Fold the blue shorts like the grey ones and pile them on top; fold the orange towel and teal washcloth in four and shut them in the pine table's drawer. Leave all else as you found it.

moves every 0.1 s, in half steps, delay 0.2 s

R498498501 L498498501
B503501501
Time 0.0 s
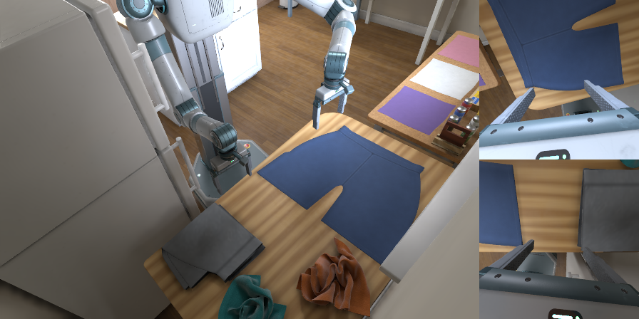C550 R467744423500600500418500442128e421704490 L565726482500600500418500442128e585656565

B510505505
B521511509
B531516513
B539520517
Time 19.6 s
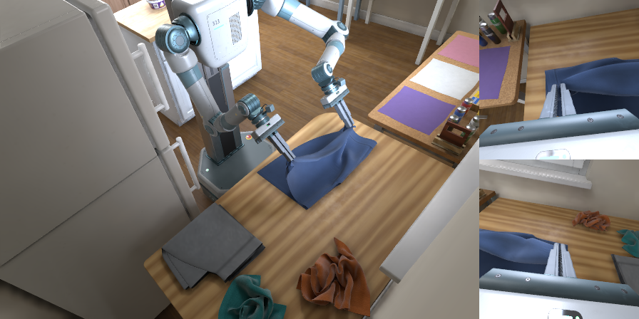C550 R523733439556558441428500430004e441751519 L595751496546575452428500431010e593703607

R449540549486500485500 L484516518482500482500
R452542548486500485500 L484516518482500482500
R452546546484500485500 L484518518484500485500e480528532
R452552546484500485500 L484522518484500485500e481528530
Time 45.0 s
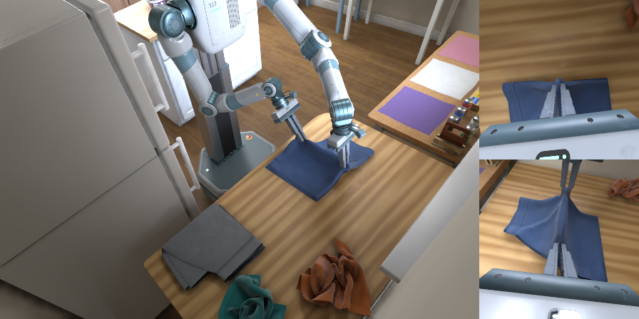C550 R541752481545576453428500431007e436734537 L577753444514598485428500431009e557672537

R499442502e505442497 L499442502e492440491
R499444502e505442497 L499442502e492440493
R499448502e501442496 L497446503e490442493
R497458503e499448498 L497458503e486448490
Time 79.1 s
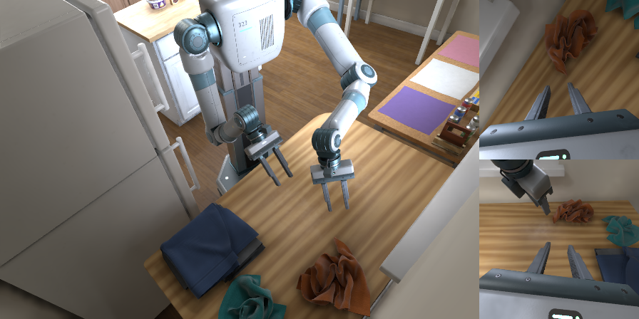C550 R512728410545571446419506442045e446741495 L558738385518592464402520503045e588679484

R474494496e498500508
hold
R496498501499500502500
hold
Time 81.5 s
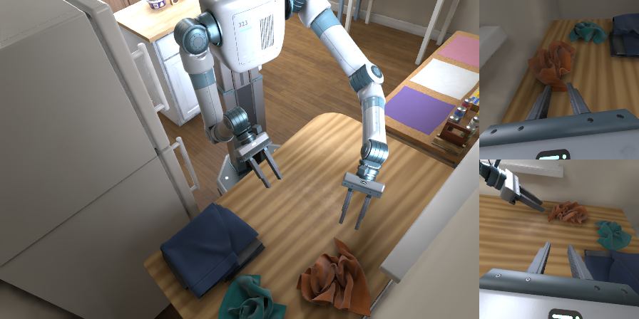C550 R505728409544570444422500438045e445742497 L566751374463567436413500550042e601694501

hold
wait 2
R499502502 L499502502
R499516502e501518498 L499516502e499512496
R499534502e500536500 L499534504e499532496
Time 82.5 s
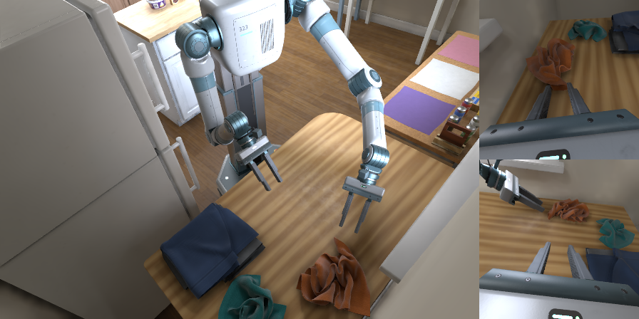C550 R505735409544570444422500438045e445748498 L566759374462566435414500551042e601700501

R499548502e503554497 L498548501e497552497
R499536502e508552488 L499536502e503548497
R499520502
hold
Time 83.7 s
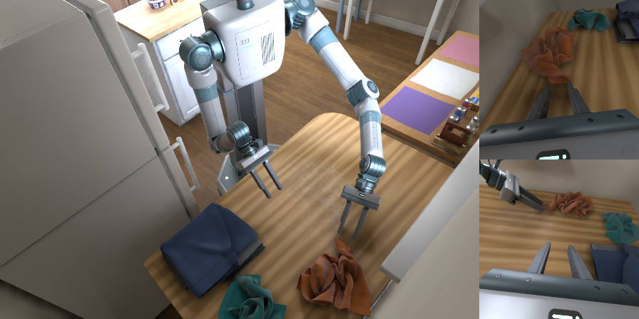C550 R505745409544570444422500438045e445759497 L566769373462566435414500551042e601711501

L483504472
L484504470500498500500
L480504469
L480504469
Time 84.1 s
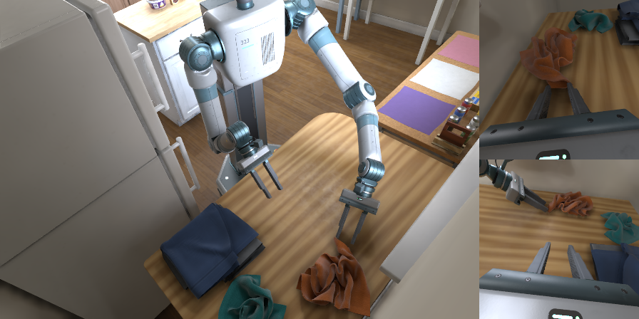C550 R505745409544570444422500438045e445759497 L564770369462566435414500551042e595710496

L484506476
L490508486
L495508494500500500497
L496508499500500500496
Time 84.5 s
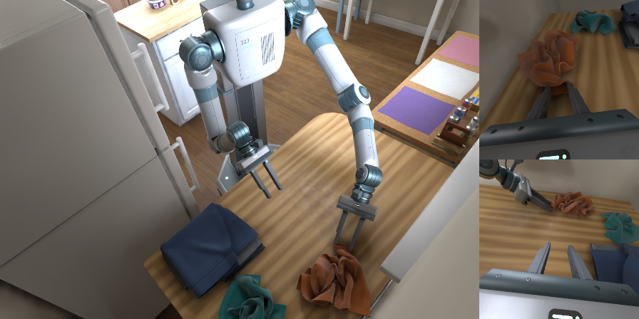C550 R505745409544570444422500438045e445759497 L561771364462566435413500550042e590709492

hold
hold
hold
hold
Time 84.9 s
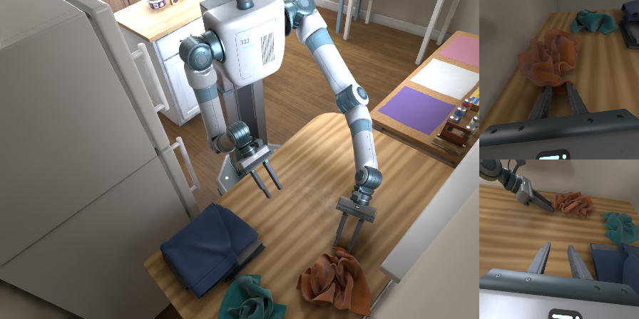C550 R505745409545570444422500438045e445759497 L561772364462566435413500550038e588708491

hold
L499504504500500500497
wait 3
L499504504501500498496
hold
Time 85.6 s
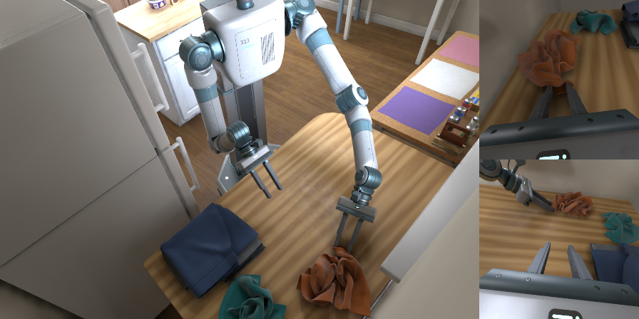C550 R505745409544570444422500438045e445759497 L561772363462565435414500550035e588709491

L499504504502500499497
L499504504502500501500
hold
hold
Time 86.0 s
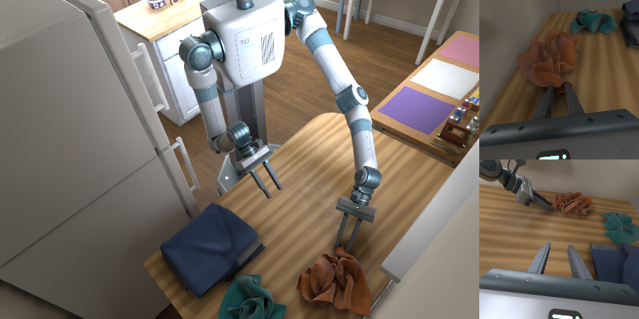C550 R505745409544570444422500438045e445759497 L561772363462566435413500550028e588709490

hold
L499504504500500500497
hold
hold
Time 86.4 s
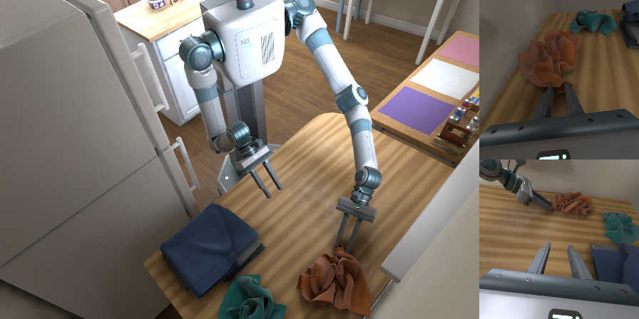C550 R505745409544570444422500438045e445759497 L561772363462566435413500550026e588709491

hold
L499504504502500499496
hold
hold
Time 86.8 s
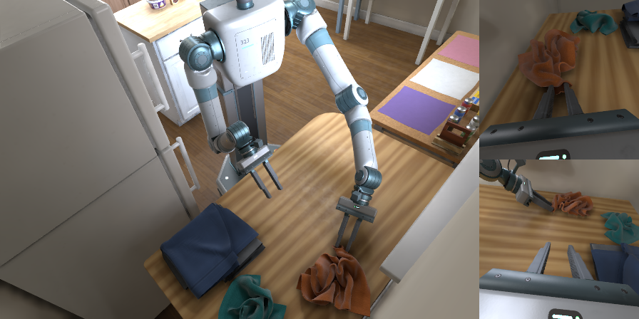C550 R505745409544570444422500438045e445759497 L561772363462565434413500550022e588709491

hold
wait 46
L498504506500500500495
hold
hold
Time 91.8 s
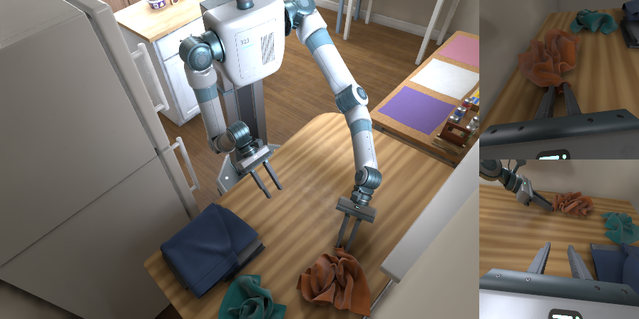C550 R505745409544570444422500438045e445759497 L561772363462566435414500550017e587709490

hold
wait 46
L501504504502500501495
hold
hold
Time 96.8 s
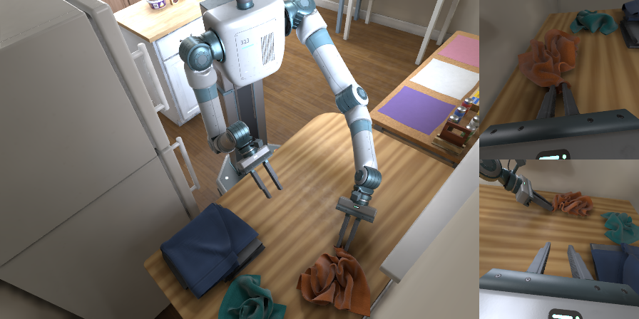C550 R505745409544570444422500438045e445759497 L561772363462565434413500550017e588709491

hold
hold
L499504504501500498494
L499504504501500498494
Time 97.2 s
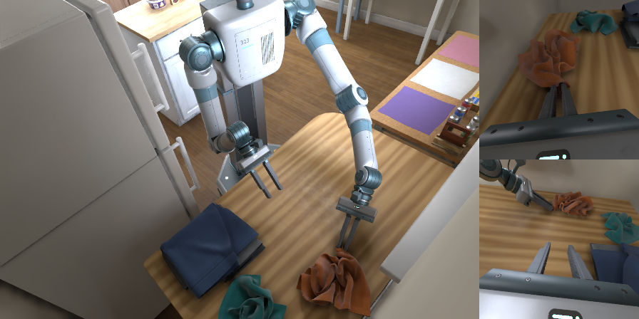C550 R505745409545570444422500438045e445759497 L561772363462565435414500550013e587709491

hold
hold
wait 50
L505496518502498501500
L510490535502494499500
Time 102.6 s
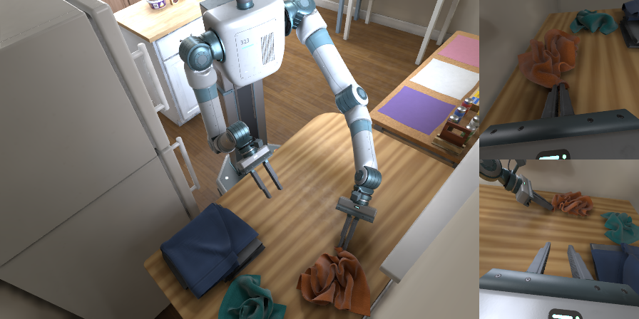C550 R505745409544570444422500438045e445759497 L561772363462565435414500550005e588709491

L517478560504490499500
L522468578504488499500
L524462591504488499500
L525462596504486499500
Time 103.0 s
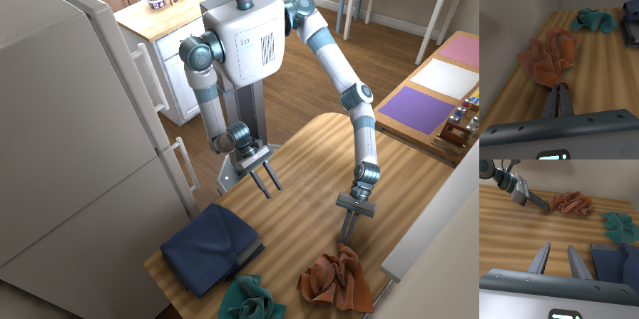C550 R505745409545570444422500438045e445759497 L563771369465567434412500547005e594710495

L523464595504486499500e577504578
L523466595505486497500
L523468595505484497500
L523468597504482499500
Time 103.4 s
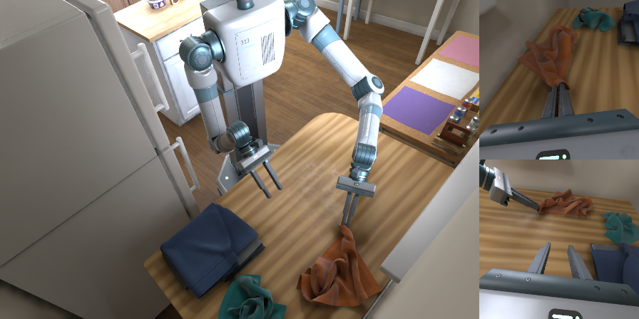C550 R505745409545570444422500438045e445759497 L567765384471569433408500539005e608712509

L523470597506480500500
L523470597506480500500
L523470597506480500500
L522470599506480500500
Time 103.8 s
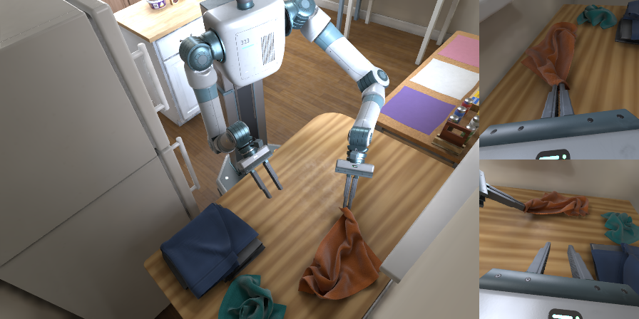C550 R505745409545570444422500438045e445759497 L571760399479571433404500530005e617714522

L522474599506478500500
L520476598507478498500
L520480598507478498500
L520482598507480498500
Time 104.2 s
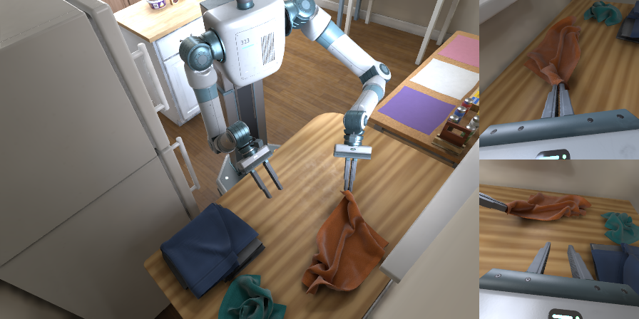C550 R506745409545570444422500438045e445759497 L575755415487573433402499518005e623715533

L522488601506480500500
L522490601504480499500
L523496601504478499500
L524498599502478499500
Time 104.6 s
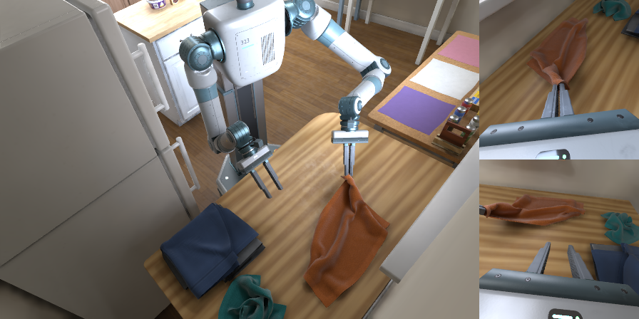C550 R506745409545570444422500438045e445759497 L579753432496576435400500506005e627716544

L527498598502478501500e516498576
L524500599500478500500e516496578
L526498600500478500500
L526498600500478500500
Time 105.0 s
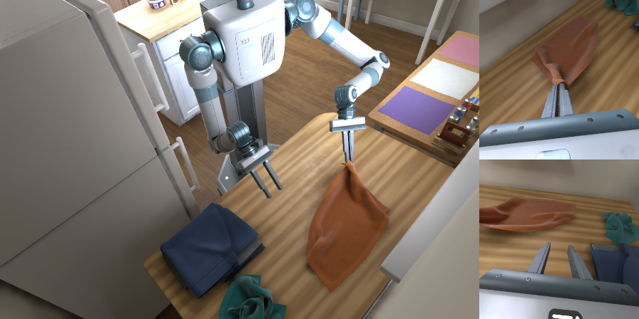C550 R506745409545570444422500438045e445759497 L584753450505576436400499492005e630717560

L526498600501478498500
L525498597501478498500
L522500584501480498500
L517500566500484500500
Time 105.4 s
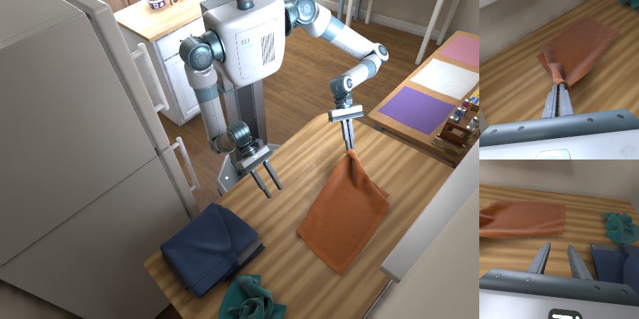C550 R506745409544570444422500438045e446759497 L588753466513576437402500480005e632715574

L511500541
L504498520
hold
hold
